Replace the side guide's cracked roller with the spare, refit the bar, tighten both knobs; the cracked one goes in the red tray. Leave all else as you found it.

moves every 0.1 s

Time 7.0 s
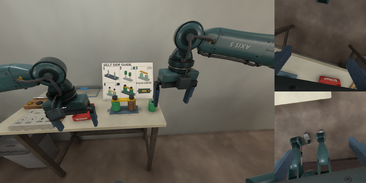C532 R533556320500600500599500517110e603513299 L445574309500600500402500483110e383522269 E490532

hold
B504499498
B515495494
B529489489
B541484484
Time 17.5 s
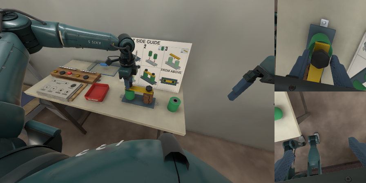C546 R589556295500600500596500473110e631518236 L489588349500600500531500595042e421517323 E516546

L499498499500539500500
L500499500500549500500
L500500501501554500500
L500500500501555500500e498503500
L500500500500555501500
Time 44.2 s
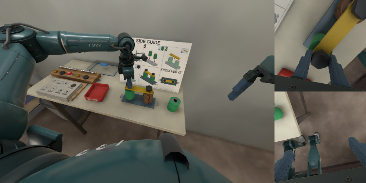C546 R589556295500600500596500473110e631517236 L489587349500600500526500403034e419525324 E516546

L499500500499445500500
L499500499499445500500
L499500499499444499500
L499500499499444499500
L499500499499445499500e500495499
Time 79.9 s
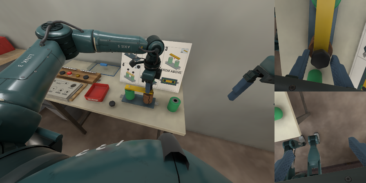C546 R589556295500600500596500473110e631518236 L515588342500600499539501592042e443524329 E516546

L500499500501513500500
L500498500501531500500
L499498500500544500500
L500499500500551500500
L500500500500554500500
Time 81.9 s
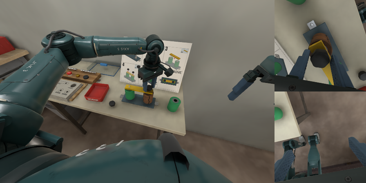C546 R589556295500600500596500473110e631517236 L515587342500600499411500454042e442530330 E516546

L500500500501556500500
L500500500501555500500
L500500500500555500500
L500501500500555500500
L500501500501552500500
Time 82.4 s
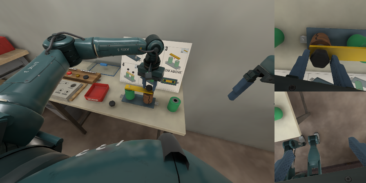C546 R589556295500600500596500473110e631517236 L515587342500600500415501553042e441532330 E516546

L500500500501546500500
L500500500500531501500
L500500500500513501500
hold
L500500500500500500460
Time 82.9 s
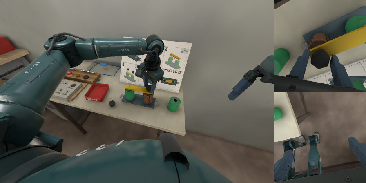C546 R589556295500600500596500473110e631517236 L515587342500600500440500580042e442532330 E516546

L500500500500499500460
L500500500500499500460
hold
hold
L500500500500487500500
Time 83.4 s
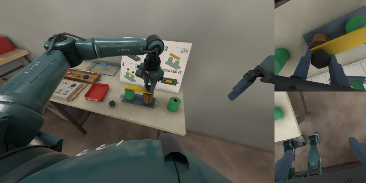C546 R589556295500600500596500473110e631517236 L515587342500600500438500578034e442532330 E516546

L500500500500470500500e501497500
L500499500500456500500
L500499500500449500500
L500499500500445499500
L500499500500444499500
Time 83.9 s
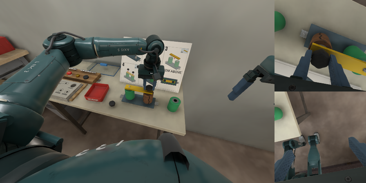C546 R589556295500600500596500473110e631517236 L515587342500600500400500501034e442531330 E516546

L500499500499445500500e501496500
L500499500499445499500
L500499500500444499500
L500499500500444500500
L500499500500445500500
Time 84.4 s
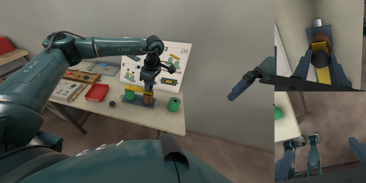C546 R589557295500600500596500473110e631518236 L515588342500600500448500414034e442531330 E516546

L500499500500444500500e499494499
L500499500500444500500
L500499500500445500500
L500499500500445499500
L500499500499444499500
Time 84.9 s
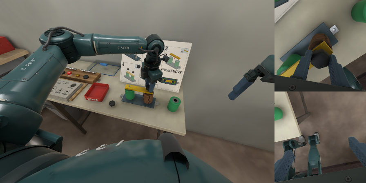C546 R589556295500600500596500473110e631517236 L515587342500600500548500412034e442528329 E516546

L500499500499444500500
L500499500499445500500
L500499500499445499500
L500499500499444499500e498493499
L500498500499444499500
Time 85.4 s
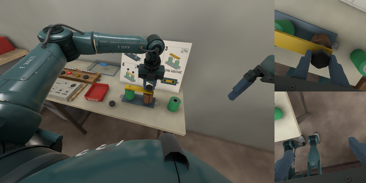C546 R589556295500600500596500473110e630517236 L515587342499600500599501487034e442526329 E516546

L500498500499445499500
L500498500500444499500
L500497500500444499500
L500497500500448499500
L500497500500454499500
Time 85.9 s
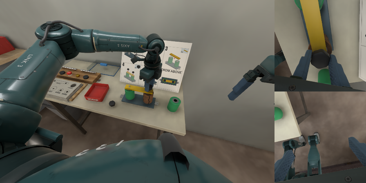C546 R589556295500600500596500473110e631517236 L515586342500600500556500583034e442524329 E516546

L500499500500469500500
hold
L500500500500498500500
hold
hold
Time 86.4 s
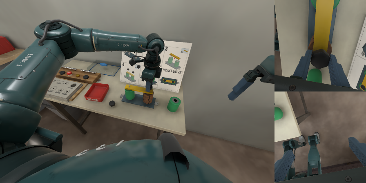C546 R589556295500600500596500473110e631517236 L515586342500600500539500592034e442524329 E516546

L501494498
L503487495
L510485483500503500500
L518488469500508500500
L524497460500513500500
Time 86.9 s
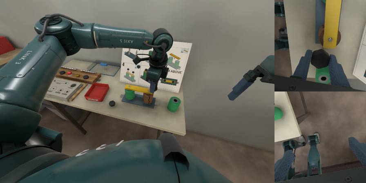C546 R589556295500600500596500473110e631517236 L521580333500600500547499588034e445521328 E516546

L526509458499517500500
L521525465499519500500
L515539475500519500500
L510547484500516500500
L506549490500513500500
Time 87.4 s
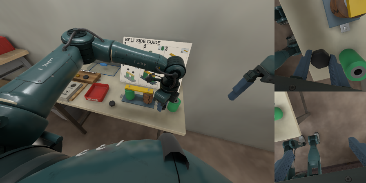C546 R589556295500600500596500473110e631517236 L530598318500600500573501569034e457528329 E516546

L503543495500508499500
L501534498
L500524500e503510500
L500516500
L500509500
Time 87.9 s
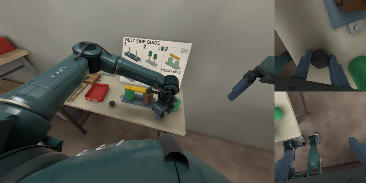C546 R589556295500600500596500473110e631518236 L530613317500600500576500565034e460537329 E516546

hold
hold
L500500500
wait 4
L500500500500500500514
hold
hold
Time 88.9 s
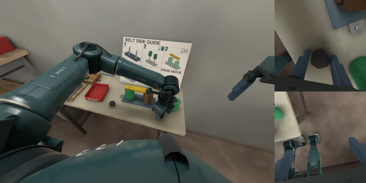C546 R589556295500600500596500473110e631518236 L530613317500600500576500565044e460537329 E516546

hold
L500496500
L500488500
L499475501500503500500
L497463502500507500500
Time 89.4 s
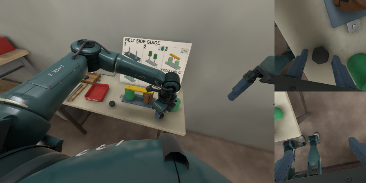C546 R589556295500600500596500473110e631518236 L530608317500600500577500564048e459534329 E516546

L494456506500512500500
L490455511500516500500
L483460517500518501503
L475468524500519501500
L470479530500519500500
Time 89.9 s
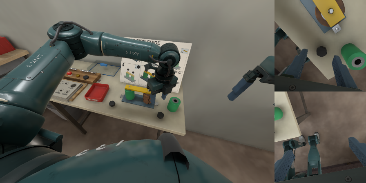C546 R589556295500600500596500473110e631518236 L523586325500600500592500539051e448524329 E516546

L467490534500519500500
L466496535500519500500
L467499534501519500500
L471500529501519500503
L478501522500519501500
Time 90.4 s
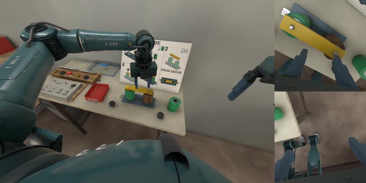C546 R589556295500600500596500473110e631518236 L505583342501600500600499504051e432525328 E516546

L488501513500522501500
L496500505501527500500
L499500501501536500500e500500500
L500500500500547500500
L500500500500553500500
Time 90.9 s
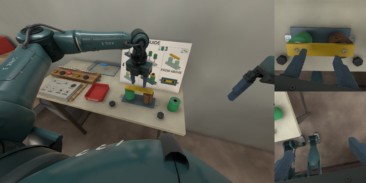C546 R589556295500600500596500473110e631518236 L502583346500600500589500454054e430526327 E516546

L500500500501555500500
L500500500501555500500
L500500500500555500500e500500500
L500500500500551500500
L501500500501542500500
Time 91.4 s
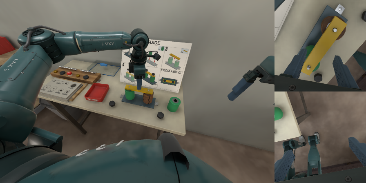C546 R589556295500600500596500473110e631518236 L502583346500600500507500400054e429527327 E516546

L500500500500528500500
L500500500500512500500
hold
hold
L500506499500500500496
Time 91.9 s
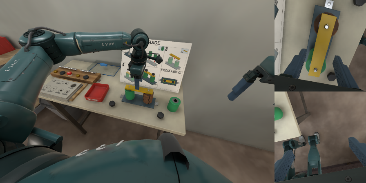C546 R589556295500600500596500473110e631518236 L502583346500600500474500403054e429528328 E516546

L500512499500500500490
L500516500
L500517500
L501515500
L501511500
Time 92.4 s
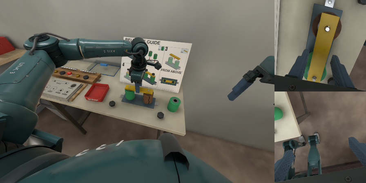C546 R589556295500600500596500473110e631518236 L502591346500600500474500403044e430532328 E516546

hold
hold
L500500500
L500500500500500500460
L500500500500500500460
L500500500500500500460
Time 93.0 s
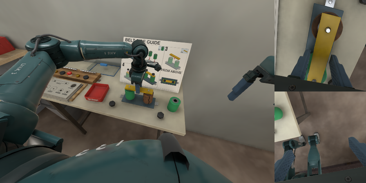C546 R589556295500600500596500473110e631518236 L502592346500600500474500403034e430532328 E516546

L500500500500500500466
hold
hold
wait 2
L500493500
L500486499
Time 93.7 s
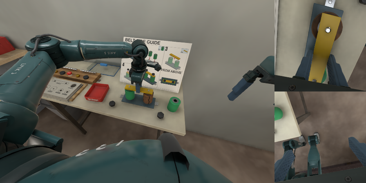C546 R589556295500600500596500473110e631518236 L502591346500600500474500403029e430532328 E516546

L498482495
L496482487
L493486473
L489493462
L488505458e484497495
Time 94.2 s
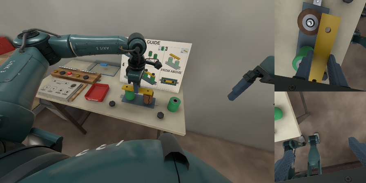C546 R589556295500600500596500473110e631518236 L499584335500600500474501404029e425529326 E516546

L489517459
L491530468
L494540479
L497545488
L498544493
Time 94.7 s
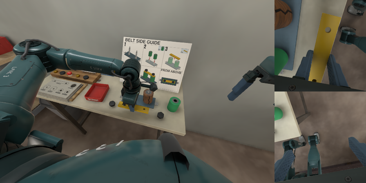C546 R589556295500600500596500473110e631518236 L495601320500600500474500403029e421536326 E516546

L499535496
L500525499
L500517500
L500512500
L500506500
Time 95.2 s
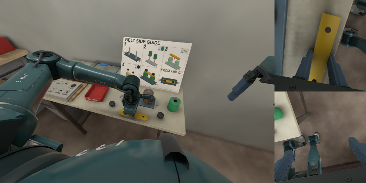C546 R589556295500600500596500473110e631518236 L495615319500600500474500403029e422543326 E516546

hold
hold
L500500500
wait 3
L500500500500500500515
hold
hold
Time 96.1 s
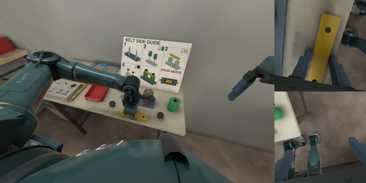C546 R589556295500600500596500473110e631518236 L495615319500600500474500403042e422543326 E516546

hold
L500497500
L500488500
L501476501500498500500
L502463502500494500500
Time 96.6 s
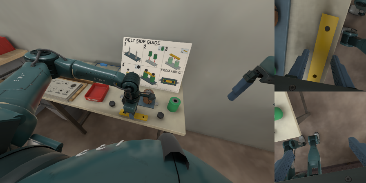C546 R589556295500600500596500473110e631518236 L495610319500600500475500403044e422541326 E516546

L504455505500489500507
L508452509500484500500
L514456516499482500519
L522466525499482501500
L529478532500481501518e531486507
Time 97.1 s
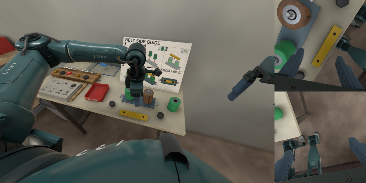C546 R589556295500600500596500473110e631518236 L501587327500600500503500400064e427530327 E516546

L532489535500481500500e532490506
L530498533500481500512
L523501526501481500500
L515501517501478499500
L507501508501470499500
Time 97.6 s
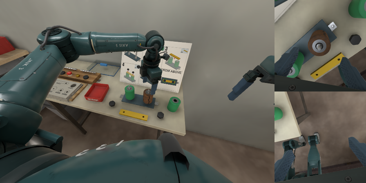C546 R589556295500600500596500473110e630517236 L515584341500600500540500408084e441528329 E516546

L502501503500470500500
L500500501500483500500
hold
hold
L500508500500500500495
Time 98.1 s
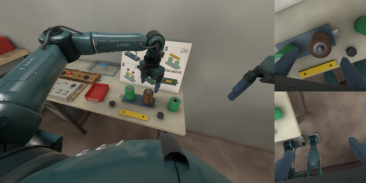C546 R589556295500600500596500473110e631518236 L515584342500600500564500423084e442528329 E516546

L500516500500500500488
L500523499
L500527499
L500528500
L500526500
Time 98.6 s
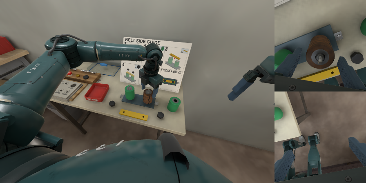C546 R589556295500600500596500473110e631518236 L515596342500600500564500423072e442534330 E516546

L500519500
L500513500
L500506500
L500502500
hold
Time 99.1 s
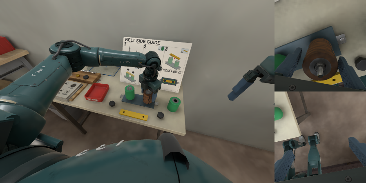C546 R589556295500600500596500473110e631518236 L515602342500600500564500423072e442537330 E516546

L500500500500500500460
L500500500500500500460
L500500500500500500460
L500500500500500500460
L500500500500500500490
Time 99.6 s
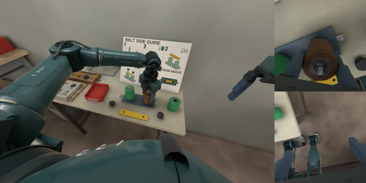C546 R589556295500600500596500473110e631518236 L515602342500600500564500423056e442537330 E516546

L500500500500500500490
L500500500500500500490
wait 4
L500490500
L500479500
L500467500
L500459500
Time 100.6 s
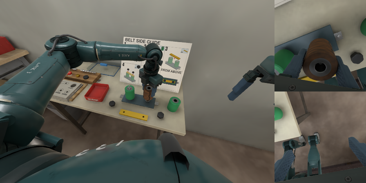C546 R589556295500600500596500473110e631518236 L515594342500600500564500423056e442533330 E516546

L500455500
L497457500
L483467503
L466477507
L454486510e459493492
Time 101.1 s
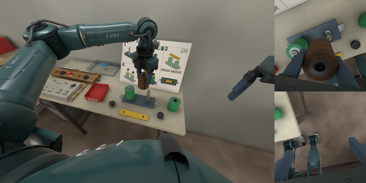C546 R589556295500600500596500473110e631518236 L505574344500600500564500423056e435524328 E516546

L451493511e456496489
L450496511
L449498511
L449498511
L449499511
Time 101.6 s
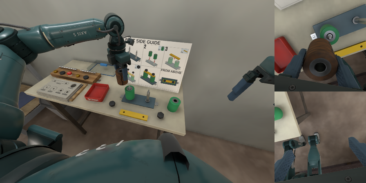C546 R589556295500600500596500473110e631518236 L477573350500600500564500423056e412525321 E516546

L449501511
L449503511
L450505511
L451508511
L453514511
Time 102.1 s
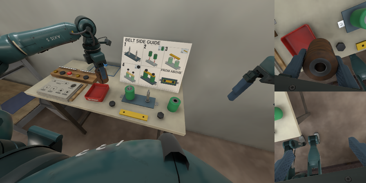C546 R589556295500600500596500473110e631518236 L450576356500600499564499423056e395529309 E516546

L455521510501500500500e479505479
L462529508e484508484
L472534506e489510488
L484532503
L493523502
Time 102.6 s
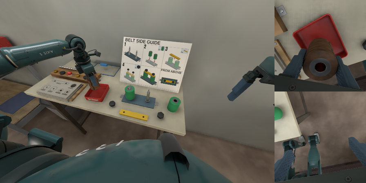C546 R589557295500600500596500473110e631518236 L435591359501600500564500423056e387534301 E516546

L499511500
hold
hold
hold
L500506500
L500513501
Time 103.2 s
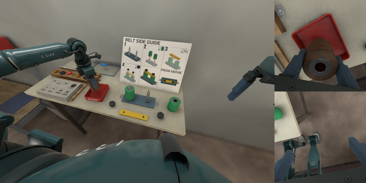C546 R589556295500600500596500473110e631518236 L434595359500600500564500423056e387535302 E516546

L500520501
L501522500
L501519500
L500512500
L500505500
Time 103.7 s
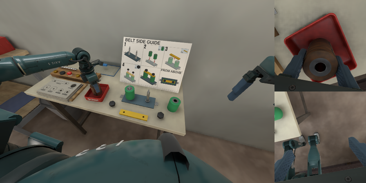C546 R589556295500600500596500473110e631518236 L435605359500600500564500423056e388538302 E516546

hold
hold
L500502500500500500517
hold
hold
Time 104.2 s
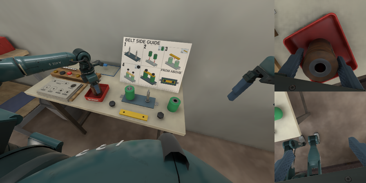C546 R589556295500600500596500473110e631518236 L435606359500600500564500423070e388538303 E516546

hold
L500498499
L500489500
L500478500
L502465499
